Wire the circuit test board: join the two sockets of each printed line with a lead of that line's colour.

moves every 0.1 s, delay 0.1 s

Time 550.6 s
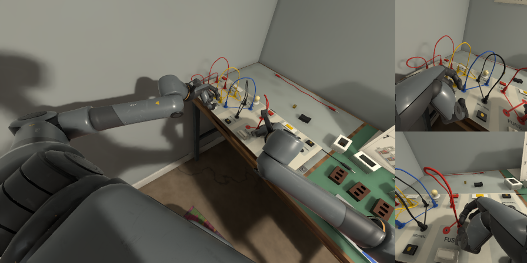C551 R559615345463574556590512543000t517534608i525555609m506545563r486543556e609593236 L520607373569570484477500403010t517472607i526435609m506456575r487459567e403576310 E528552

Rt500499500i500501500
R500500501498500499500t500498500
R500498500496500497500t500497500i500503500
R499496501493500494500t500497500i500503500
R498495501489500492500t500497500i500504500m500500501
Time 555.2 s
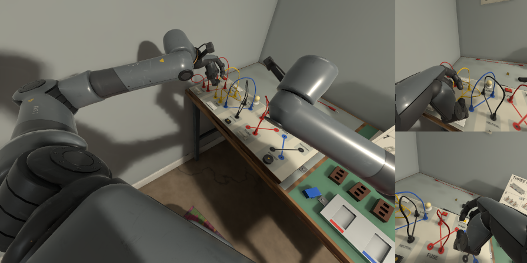C551 R567581344486595529589498546010t517528608i526565609m506544575r487540567e610570256 L522584384549586488468505405010t517472607i526435609m506456575r487459567e411561323 E528552

R526467518500498496500 L512480538509502513500
R529475521498498494500 L514484541509502514500
R530487522496499491500 L515489539510502515500
R528499521493500489500 L514493535511501515500
R522510516491501488500 L510498526511500513500
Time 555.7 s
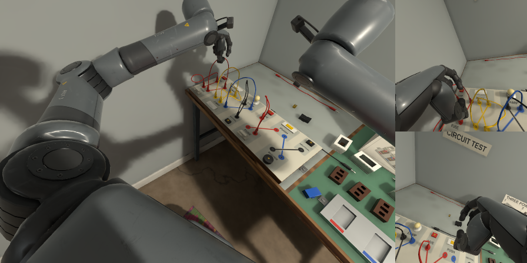C551 R581564353496596527586490549010t517528607i526565609m506544575r487540567e612557259 L527574405525597500461510408010t517472607i526435609m506456575r487459567e432556335 E528552

R516516512490501488500 L507500518510499511500
R509516507491501489500 L504501510508499509500
R503513503494501491500 L502501504506499507500e507492502
R501508500497501495500 L501502501e503495501
hold
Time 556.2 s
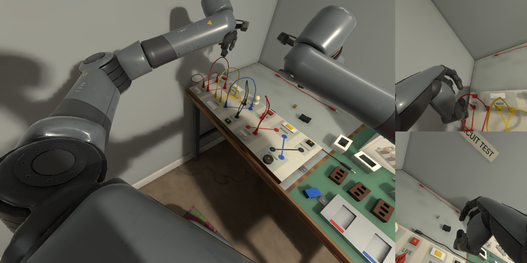C551 R590571359516598511584481550010t517528607i526565609m506544575r487540567e607553265 L530573414504599515459515410010t517472607i526435609m506456575r487459567e443553338 E528552

hold
R499501500500500500500
hold
hold
hold
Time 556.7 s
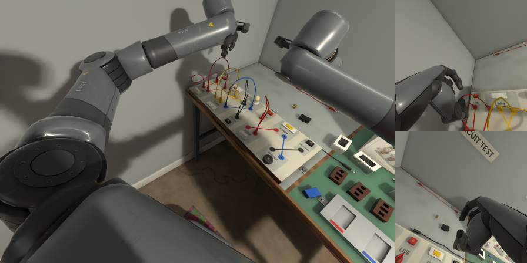C551 R590571359517598510584480550010t517528607i526565609m506544575r487540567e607553265 L530573414504599516459516410010t517472607i526435609m506456575r487459567e443553338 E528552

L500502499
hold
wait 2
B503500499
B513500497
B527500495
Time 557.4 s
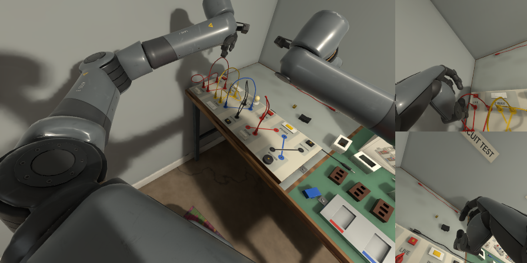C551 R590571359517598510584480550010t517528607i526565609m506544575r487540567e607553266 L530573414504599516459516410010t517472607i526435609m506456575r487459567e443553339 E528552

B540500492
B548499489
B553499488
B552499490
B547500493
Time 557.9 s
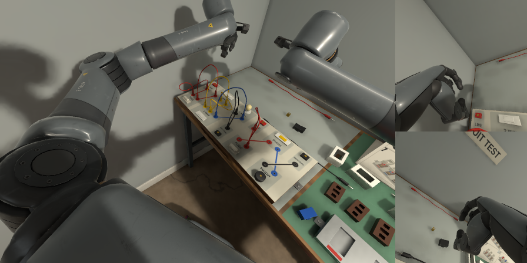C551 R590572358517598509584480550010t517528607i526565609m506544575r487540567e607553265 L530574414504599516459516410010t517472607i526435609m506456575r487459567e443553338 E528552

B538500494
B526500495
R481491494 B512500498
B509500494
B518499478
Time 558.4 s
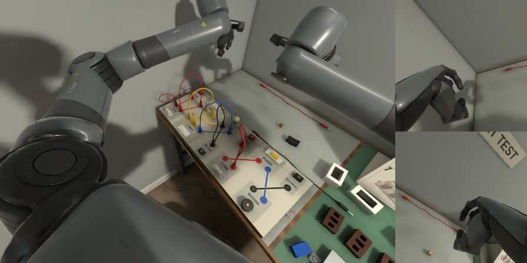C553 R585573353518598508584481551010t517528607i526565609m506544575r487540567e603552253 L525577408504599514460514410010t517472607i526435609m506456575r487459567e434552326 E528552

R509495480 B530498455
R513504495 L517498492 B538497443
L515511514 B540497446
B536498458
B523499478
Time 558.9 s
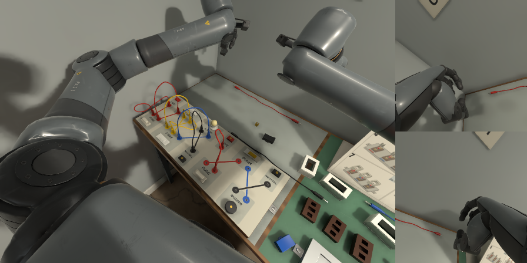C551 R589570355517598510585480549010t517528607i526565609m506544575r487540567e605552262 L529571411503599517459517410010t517472607i526435609m506456575r487459567e437552336 E528552

L493491490
R490489478 L489487478
R484486473
R468485472 L501479450
R445485471503487499500 L534476420505520497500
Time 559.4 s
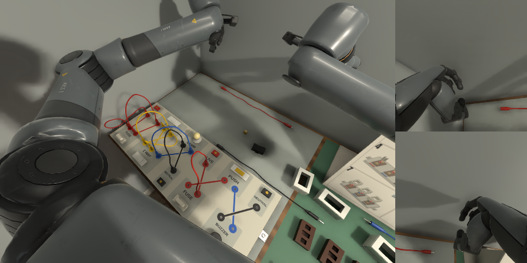C555 R590575344517598505589482542010t517528607i526565609m506544575r487540567e599552239 L512578409500599512472512405010t517472607i526435609m506456575r487459567e420551314 E528552

R427486471503479500500 L550470406507527498500
R422489474502476500500 L552472408507528499500
R432494483501479500500e483499521 L547481424505525499500
R453500498500484500500 L542495449502520499500
R486507515498492501500 L535509484499512500500
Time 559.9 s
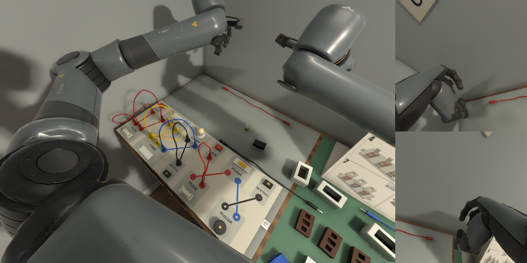C552 R582568345518598512583478551010t517528607i526565609m506544575r487540567e606552254 L524569400504598518459518411010t517472607i526435609m506456575r487459567e428551328 E528552

R511519531496498503500 L529517515497505501500
R512521527 L519522523
R505507508 L503507510
L491494497
R496494488502501499500 L489493491501498499500
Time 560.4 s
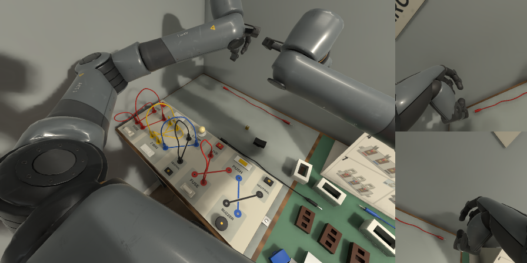C553 R578572352515598510578482559010t517528607i526565609m506544575r487540567e603552257 L538573397506599515446516417010t517472607i526435609m506456575r487459567e436553330 E528552

R497498490501501500500t500495500i501504500 L491497493501499500500t500505500i500496500
R501510493498500502500t500490500i501510500 L494508499502500501500t500510501i501490500
R507524500495499503500t500486503i501515503 L497523509502501502500t500513503i501485503
R514540505494499503500t499483510i501517510 L499538518500502503500t500516510i501483510
R516546502494500502500t499484514i501516515 L498543518499502504500t500516514i501484515
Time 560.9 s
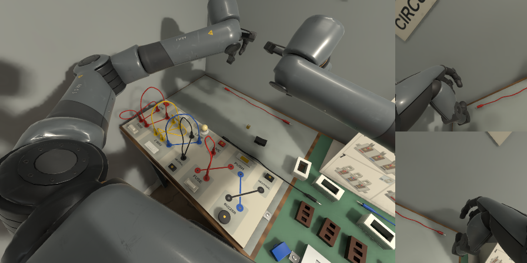C551 R580574353514599509579483560024t517519608i526575610m506544575r487540567e607555262 L536574401506598519447519418024t517481609i526426610m506456575r487459567e439555336 E528552

R515541496494501501500t500487512e501512496 L496537512500501503500t500514512
R514537494495501501500i500505505 L497534508500502503500t500508506i500495505
R516538497494502501500i500501501 L500537511500502504500i500499501e520510502
R516539501493503501500 L503538514499502504500
R512532502493503500500 L504532511497502504500
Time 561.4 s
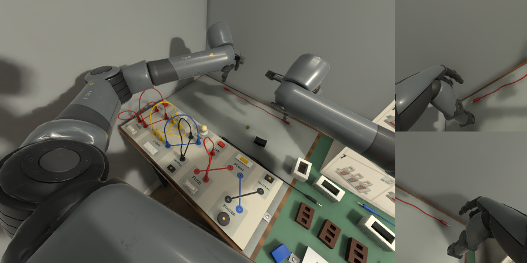C552 R589597352511599497580493560051t517501624i528592625m506544575r487540567e608562257 L535596408499598517442513420051t517499624i528408625m506456575r487459567e441561335 E528552

R507522500494502499500 L502523505497502504500
R503510498 L500509501
R501502498500501500500 L498501500
R502500498 L497500500501499500500
R501500499500501500500 L497501501
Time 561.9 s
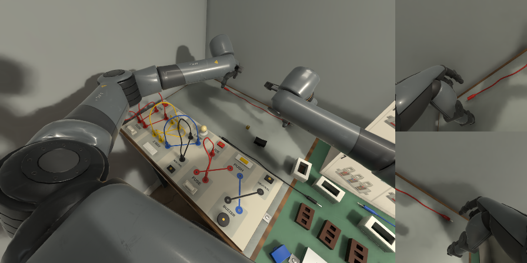C552 R593607352511599488582498557051t517501624i528592625m506544575r487540567e606565258 L536606412494599514439508421051t517499624i528408625m506456575r487459567e446563334 E528552

R501501499 L497501501500499501500
R501500499 L497500501
R502500499500501500500 L497500500500499500500
R502500499 L497501500
R501501499 L497501501
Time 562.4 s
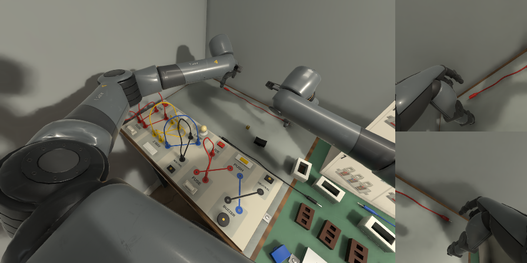C552 R594607352511599488583498556051t517501624i528592625m506544575r487540567e606565258 L535606413493599514441507420051t517499624i528408625m506456575r487459567e446563334 E528552

R501501499 L497501501500499500500
R502501498500501499500 L498500500
R502500498 L498500500
R501500499 L498501500500499500500
R501501499 L497501500
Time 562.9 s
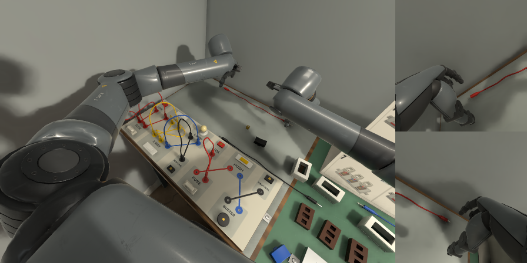C552 R595608352511599488584497555051t517501624i528592625m506544575r487540567e606565258 L534607414492599514442507419051t517499624i528408625m506456575r487459567e446563334 E528552

R501501499500501500500 L497501501
R501501498 L497501501
R501500499 L498500500500499500500
L497500500
R501500499
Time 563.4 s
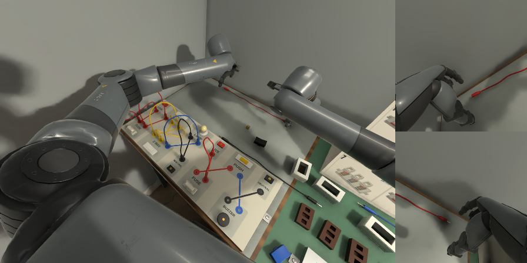C552 R596608353511599488584497554051t517501624i528592625m506544575r487540567e606565258 L533607415492599514443507418051t517499624i528408625m506456575r487459567e446563334 E528552

R500503500499501501500 L499504500500500501500
R495510506497501503500 L502513499497500504500
R491517511495501505500 L506521498494500507500
R490522511494500505500 L509526497493501508500
R493523508495500504500 L508527496493502507500
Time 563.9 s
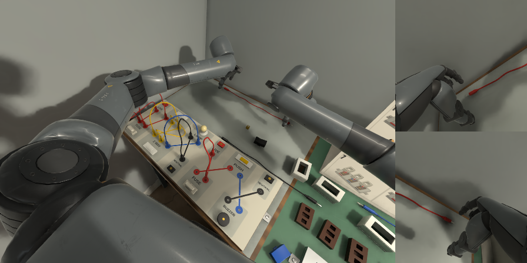C552 R594612356507598483585503553051t517501624i528592625m506544575r487540567e602566262 L534612416486599509443500418051t517499624i528408625m506456575r487459567e452564335 E528552

R496520503497500503500 L504521496
R498515498 L496515496499499501500
R497508492500501500500 L485509495500498500500
R495503488501502499500e501499500 L477504493501497500500
R494503487 L476502491501497500500
